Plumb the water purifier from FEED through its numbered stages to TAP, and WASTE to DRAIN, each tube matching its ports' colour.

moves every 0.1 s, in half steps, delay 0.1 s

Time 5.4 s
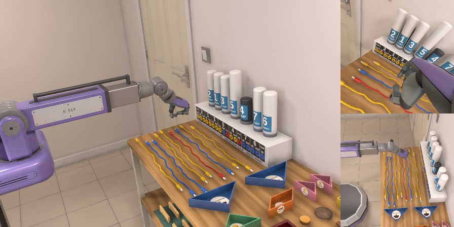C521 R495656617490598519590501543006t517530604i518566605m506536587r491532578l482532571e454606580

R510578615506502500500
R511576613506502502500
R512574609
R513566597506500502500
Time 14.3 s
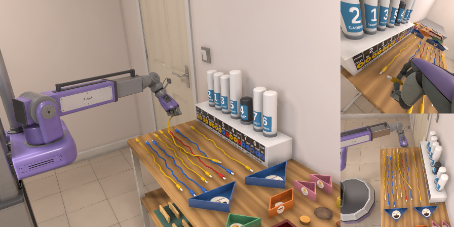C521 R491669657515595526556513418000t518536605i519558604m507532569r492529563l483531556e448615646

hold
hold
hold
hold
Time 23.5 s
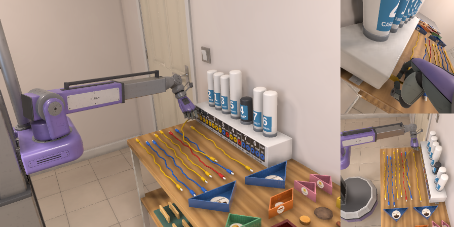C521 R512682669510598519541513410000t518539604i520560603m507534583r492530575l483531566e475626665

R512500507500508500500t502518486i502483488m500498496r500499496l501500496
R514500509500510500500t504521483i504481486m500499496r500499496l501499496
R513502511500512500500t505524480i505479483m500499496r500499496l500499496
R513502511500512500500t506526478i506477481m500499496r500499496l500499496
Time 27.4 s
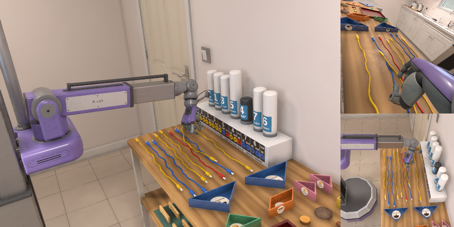C521 R517674599529596494445512417006t518530604i518566605m506536587r491531578l482532570e493620616

R528520374497556501500
R525526388498550499500
R519524415498538499500
R514520441500526500500
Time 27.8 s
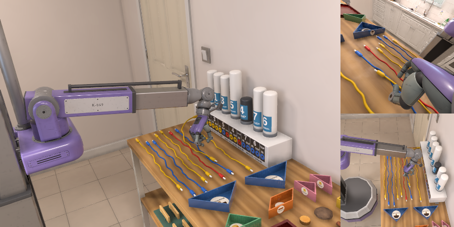C521 R522678579525596485422511438006t518530604i518566605m506536587r491531578l482532570e503623601

R508512469499514502500
R502504484
hold
hold
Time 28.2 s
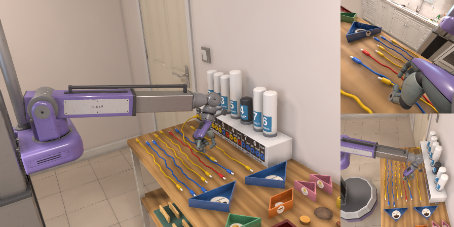C521 R523681573523596482417510445006t518530604i518566605m506536587r491531578l482532570e509626593

R500498500
hold
hold
R497498501
R497500501
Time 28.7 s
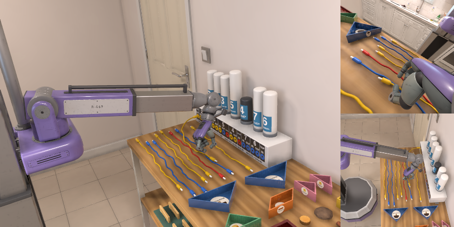C521 R523681573523596482417510445006t518530604i518566605m506536587r491531578l482532570e509626593

hold
hold
R500498500
hold
R501498498
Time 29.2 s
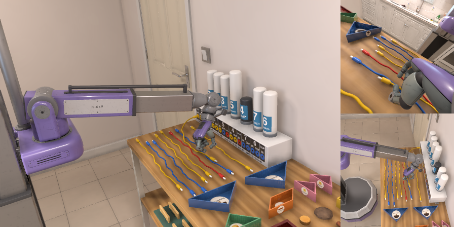C521 R523681573523596482417510445006t518530604i518566605m506536587r491531578l482532570e509626594

R507506488499498502500
R515516478497496503500
R519524471497494503500
R518528475
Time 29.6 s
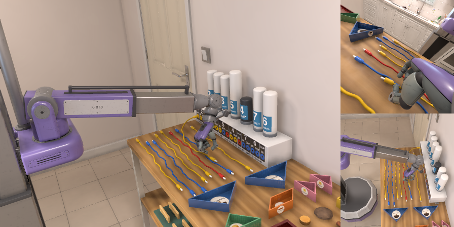C521 R526683570522596482418508443006t518530604i518566605m506536587r491531578l482532570e511629592

R513526483499496502500
R508522495
R509512504
R512506509
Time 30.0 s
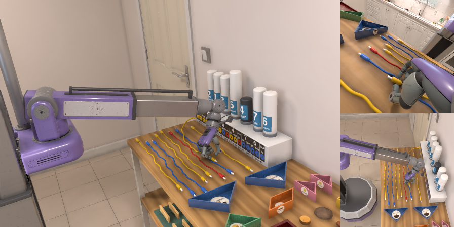C521 R528688568521596482419507442006t518530604i518566605m506536587r491531578l482532570e514633591

R514504509501500498500
R510508508501500496500
R505510504504500495500
R502512501
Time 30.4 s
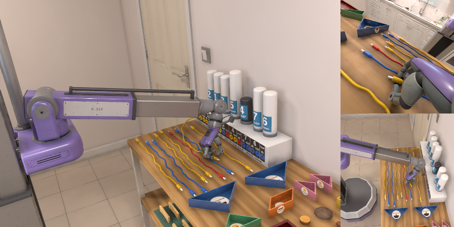C521 R530689570523596482419508442006t518530604i518566605m506536587r491531578l482532570e515634592

R499508497503500497500
hold
hold
R500502500t500502500i500499501
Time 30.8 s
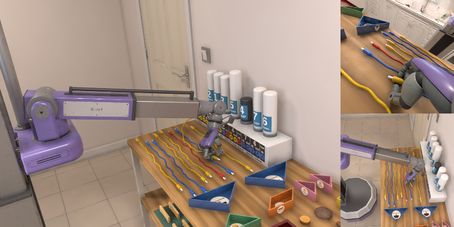C521 R530690570524596484419511442006t518530604i518565604m506536587r491531578l482532570e515635591

Rt500505500i500496500
hold
Ri500496500
Rt500502500i500496500
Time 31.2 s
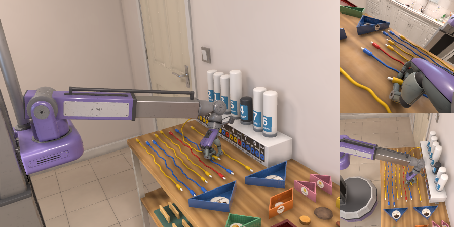C521 R530691570524596484419511442000t518534604i519561604m506536587r491531578l482532570e515635591

Rt500498499i500500501
Rt501508495i502491495m500499498r500499498l500500499
Rt502519487i504482487m500498496r500499496l501500497
Rt504526482i506477480m500498496l502499496
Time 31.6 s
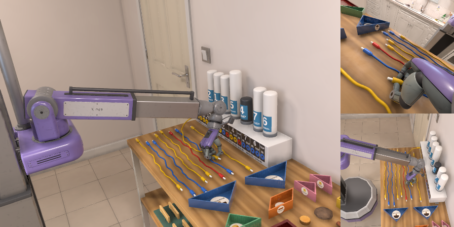C521 R530691570524596484419511442000t518535603i519558603m506535585r491531577l482532568e515635591

Rt503521486i504482486m500498496r500499496l502500496
Rt502520488i503484490m500498496r500499496l502500496
Rt501515491i502488494m500498496r500499496l501499496
Rt501513492i502490495m500499496r500499496l501499496
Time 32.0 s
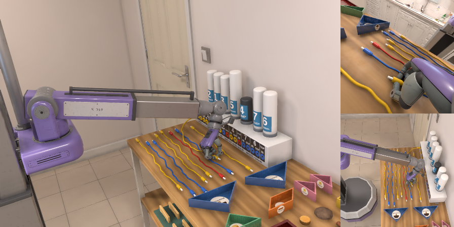C521 R530691570524596484419511442000t518536604i519558602m507533581r491530573l484531564e515635591

Rm500499496r500499496l500499496
Ri501488493m500499496r500499496
Rm500499496r500499496l500500498
R499500497m500499496r500499496l500501498
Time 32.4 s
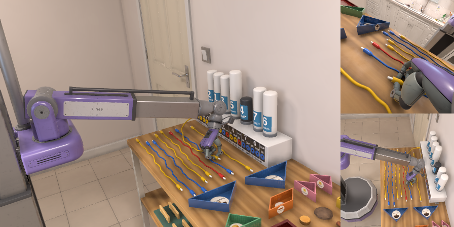C521 R530691570524596484419511442000t518536604i522558604m507532575r492528569l483530559e515635591

hold
Rm500500497r500500496
hold
hold
R499494497t503513491m500501498r500501498
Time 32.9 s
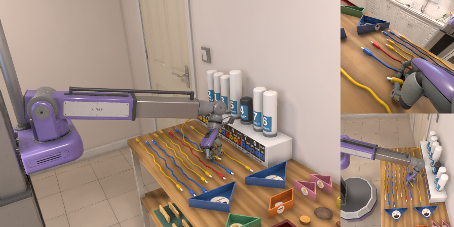C521 R530691570524596484419511442000t518536604i523558604m507531571r492528565l483531557e515635591

R499488497
R498478499
R497466501
R495452507500496500500
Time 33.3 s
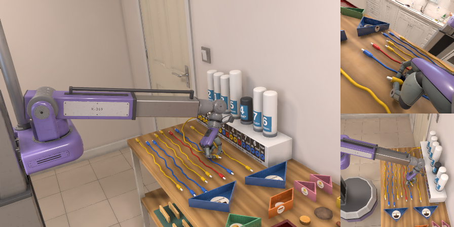C521 R530687570524596484419511442000t519536604i523558604m507532570r492529565l483531557e514632591

R494442517500490500500
R487442536500478500500
R479446556500468500500
R468460578501454498500
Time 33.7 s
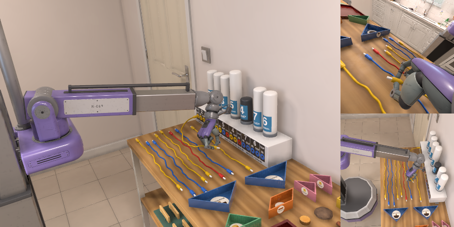C521 R528677576526596487427511432000t519536604i523558604m507532570r492529565l483531557e509623597

R464470595501446498500
R463482604501440498500i499488492r500500498
R462488605500440500500t503516489i500485490
R462494605502440501500t503519487i501483488
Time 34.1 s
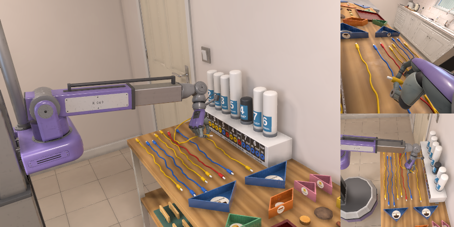C521 R522673596530595497457511410000t519536604i519558603m507532570r492529565l483531557e493619613

R462498605503438499500t503521485i504482487
R462500605503438499500t503523483i505480485
R463500604503438499500t503525480i506478482
R462500605502440501500t503526479i506478481
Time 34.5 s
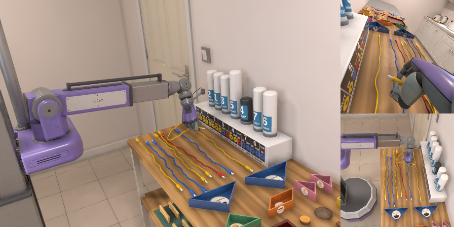C521 R515673617528595510496512401000t520536604i519558603m507532570r492529564l483531557e477619626

R466502602502440501500
R473508595502446501500
R485514584504454500500
R504522568504466500500
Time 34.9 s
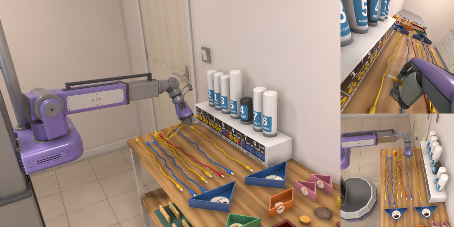C521 R510674634523596519528512405000t520536604i519558603m507532570r492529564l483531557e468620634

R520526550502478501500
R532528534500488500500
R535526522t502525480i506479483l501500500
R528520511t501521484i504482487m500500499r500500497l500500499
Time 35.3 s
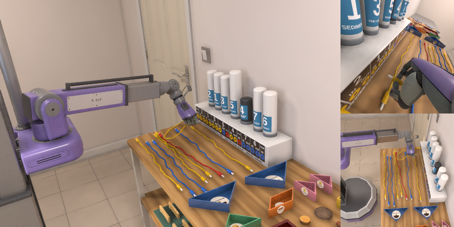C521 R513679644520596522541512410000t520537604i519558603m507532570r492529564l483531557e469624640

R519512505t500517488i503486491m500499498l500500498
Rt500512492i502489494
R503500499t500512491i502489493m501500500l501500500
Rm500501501l501500501
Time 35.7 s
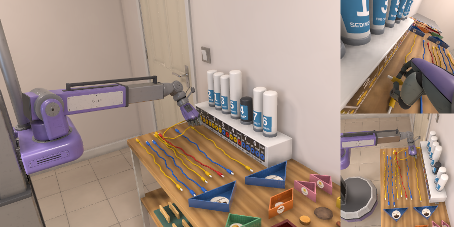C521 R517682645520595522541513410000t519536604i523559605m507532568r492528562l483531555e473627642

Ri499487491r499500500l501500502
hold
hold
Rt503513491i501488492
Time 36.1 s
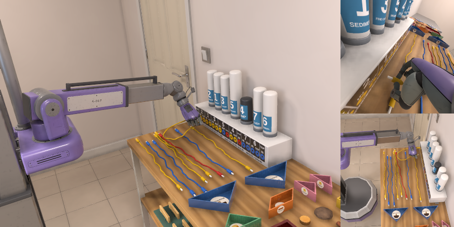C521 R517682645520595522541513410000t519536604i519558604m507532569r492528563l483531556e473627642

R499496497
hold
hold
hold
hold
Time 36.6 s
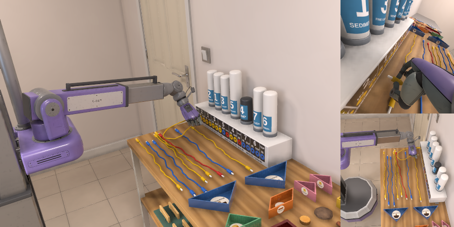C521 R517682645520595522541513410000t520536604i520559604m507532569r492528563l483531556e473627642

R510498502499502504500
R520500503496504509500
R525500507496504511500t500512492
R521498506496504509500
R515496506
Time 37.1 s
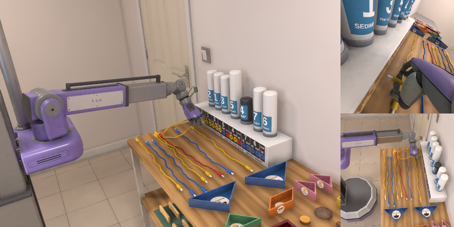C521 R520682646515597520539513409000t519536604i520559604m507532569r492528563l483531556e479626645

R514496503
R510496502
R510496502
Rt502514491i502487491r500501499
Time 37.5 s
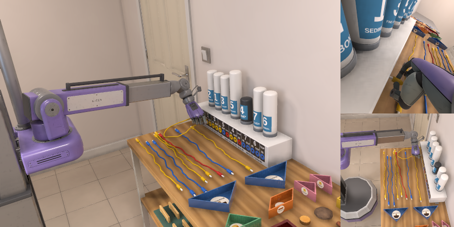C521 R522682647514597519538513408000t518536604i520559604m507532569r492528563l483531556e482626646

Rt503516489i502484489
Rt504519487i504482487
Rt505521484i505480484
Rt505524482i506478482
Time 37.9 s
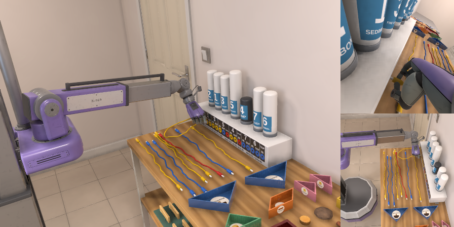C521 R523682647514597519538513408000t517537604i519558604m507532569r492529564l483531556e482626646

R501500498t505526480i506477480
R493498495t505526479
R486498492
R478498490t504525480i505479482
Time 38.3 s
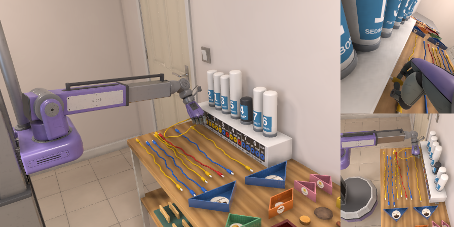C521 R522682647514597519538513408000t518537604i519558603m507532569r492529564l483531556e482626646

R479498488t503521485i504482487m500500499r500500498l500500499
Rt502517488i503485490m500499498r500499497
R495498496t502512492i502489494m500499499r500499498
Ri502489493r500500499l501500501
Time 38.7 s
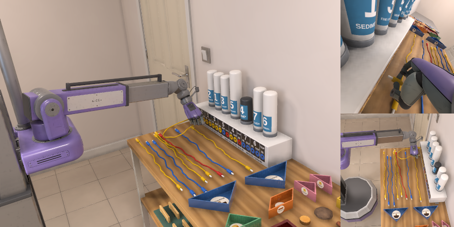C521 R519682645514597519538513408000t519537604i519558604m507532568r492528562l483531555e478626644

Rm500501501
hold
hold
hold
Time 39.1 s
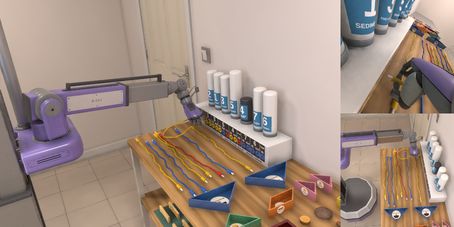C521 R519682646514597519538513408000t519536604i520559604m507532569r493528562l483531555e478626645

hold
R507494503499500504500
R515492506498498506500
R519492507
R516496504
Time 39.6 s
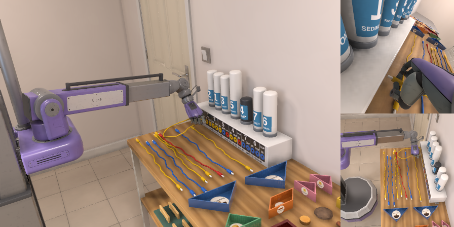C521 R521681647512598518538513409000t519536604i520559604m507532569r493528563l483531555e482625646

R512498502
R507498503
R506498502t502514491i502487491r499501500l501500502
Rt503516489i503484488
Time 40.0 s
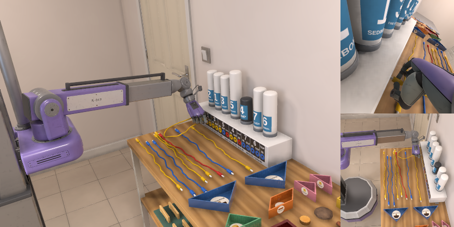C521 R522681647512598518538513409000t518536604i519559604m507532569r492529563l483531555e483625647

Rt503519487i504482486
Rt504521485i505480485
Rt504524482i505479482l500500501
R501500498t504526480i506477480r500500499
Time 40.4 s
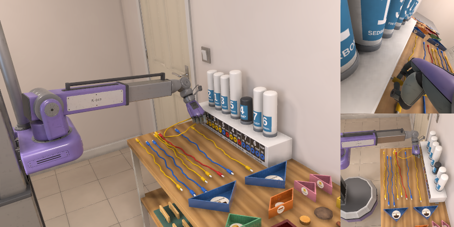C521 R523681647512598519538513409000t518537604i519558603m507532569r492529564l483531556e483625647

R495500496
R486498492
R478498490t504524480i505479482
R479498488t503521484i504482486m500500499r500499498l501500499
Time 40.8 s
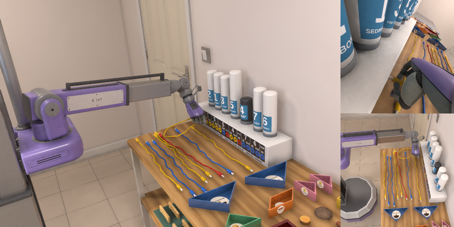C521 R521681646512598519539513409000t518536604i519557603m507532569r492529564l483531556e481625646

Rt503517488i503486490m500499498r500499497l501500498
Rt502512491i502490494m500499499
Rr500500499l501500500
Rm500501501l501500502
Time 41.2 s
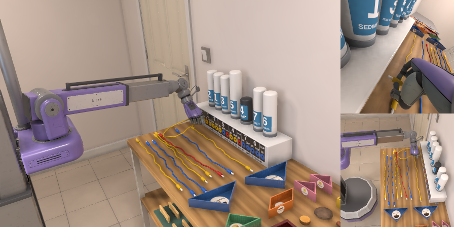C521 R519681646512598519539513409000t519536605i519558603m507532568r492528562l483531554e480625645

hold
hold
R508500501500498500500
R516500504501494498500
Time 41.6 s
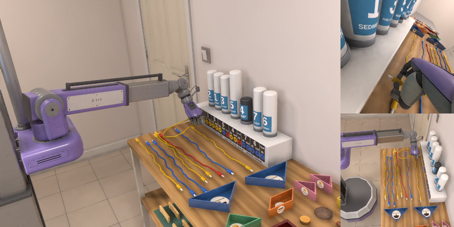C521 R520681646512598519539513409000t519536604i519558603m507532569r493528563l483531555e480625645

R518500504
R514498503
R510498502
R508498501
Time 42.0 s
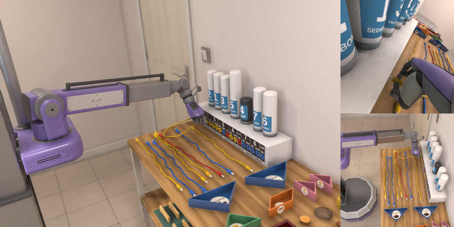C521 R522682647512597519541513410000t519536604i519558603m507532569r493528563l483531555e482626646

R504498501
R502498501
Rt502515490i503486492r499501500
Rt502518487i504484489
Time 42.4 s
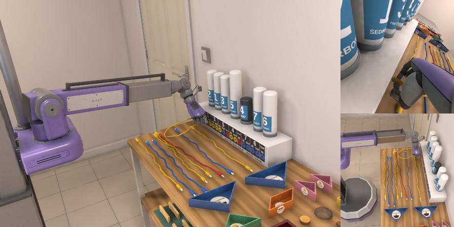C521 R523682647512597519541513410000t519536604i519558603m507532569r492529563l483531556e483626646

Rt502520485i504482487
R504498500t503524481i505479483
R507496503t504526478i506478481
R511494504500504500500
R512496507500508500500t504526478i505478483
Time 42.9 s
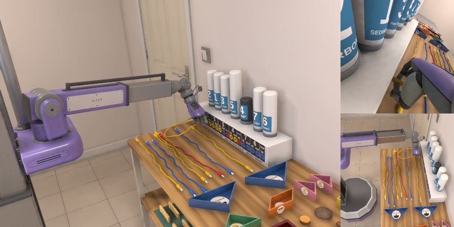C521 R524682647512597519541513410000t518537604i519557602m507532569r492529564l483531556e484626647

R516498508500514500500
R516498508500516500500
R518498509500514500500t505525478i506478480
R520500510500512500500
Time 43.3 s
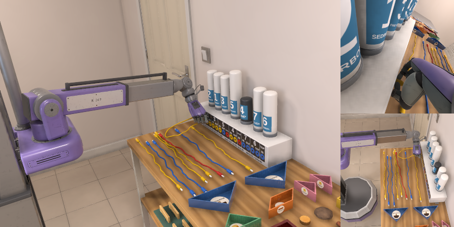C521 R525681648513597518534512407000t516537605i519558603m507532569r492529564l483531556e486626649

R522502510500508500500
R521502508
hold
R514500508
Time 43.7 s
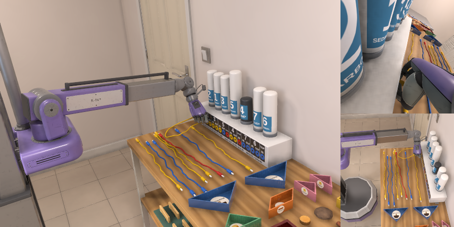C521 R526681649515597517528512405000t512538604i519558603m507532569r492529564l483531556e488626651

R511500506502496501500
R504498501499488502500
R501498498499486502500t505514491i503487491l500500501
R503498499499490502500t499500500i500501500r500499500l499500500
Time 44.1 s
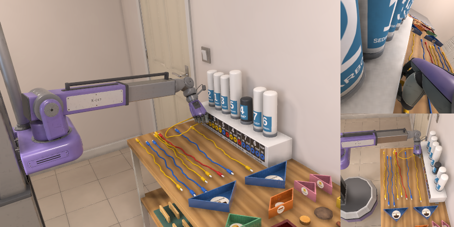C521 R526681649514597518532513406000t513538604i519558603m507532569r492529564l483531556e487626649

Rt499500500r500500499l501500500
Rt500499499r500501500l501500500
Rt500499499i500501500r500501500l501500500
Rt500498499
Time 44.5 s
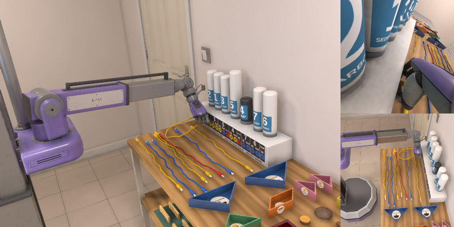C521 R527681649513597518534513407000t512537604i519560604m507532569r492529564l483531556e487625649

R498498499t500494501i499504501m500500501r500500501l500500501
Rt503494501i499505501m500500503r499500507l500500506
Rt504496500i499505501m500502511r499501506l500501510
Rt505499499i500502500m500501508r499500505l500500506
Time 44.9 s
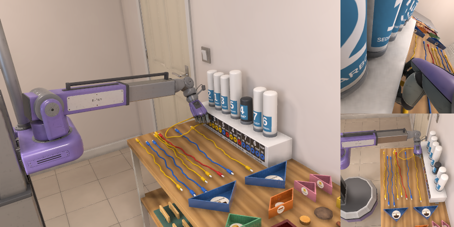C521 R526681649513597518534513407001t512532605i518564604m507532570r492529566l483531557e487625649

R488498493501498496500m499503511r500501503l500501508
R471496485503494493500t502500500i500499500m499502507r500501503l500501506
R455494479504492489500m500502507r500501503l500501506
R449492476507490488500m500501503r500501503
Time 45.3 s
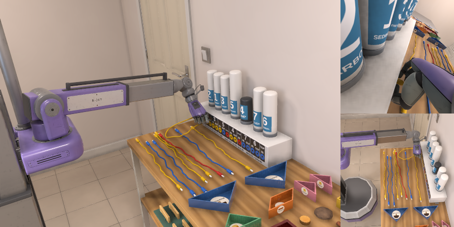C521 R524681648515597519536513408004t517531604i518566605m506535582r492530573l482531566e484626648

R458492482506492489500i500499500m500501503r500500502
R476494489r500500502l500501502
hold
hold
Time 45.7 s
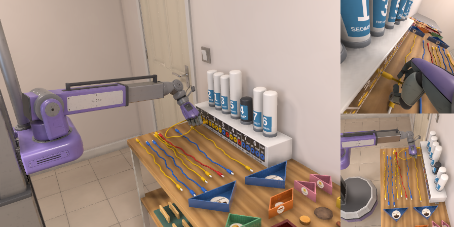C521 R517680645520595523541513410005t517531604i518565605m506536587r492531577l482532570e473625642

hold
R518504504496498511500
R533510510490498520500t500502500i500498500
R531508509491498518500t500505500i501495499
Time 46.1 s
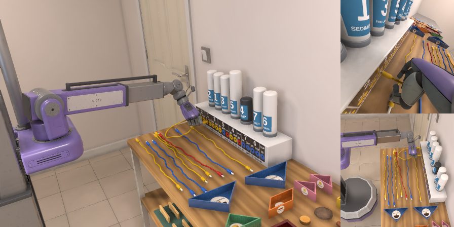C521 R518681646516596521542513410005t517531604i518565605m506536587r492531578l482532570e478626644

hold
Ri500498500
Rt500502500i500501500
hold
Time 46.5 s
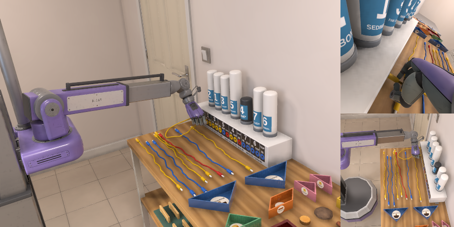C521 R521682647510598519541513410000t517536604i518562605m506536587r492531578l482532570e481626646

Rt500502500i500501500
Rt500503500
hold
Rt500503500
hold
